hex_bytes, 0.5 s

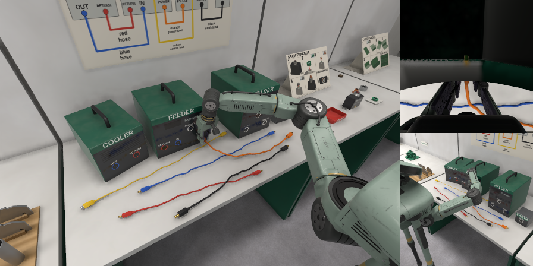R 19 639 742, -11 97 19, 87 0 50, 23. Base. Camera 1552, 0 63 77, 100 0 0

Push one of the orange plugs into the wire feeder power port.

867808814800800800FFF800800800
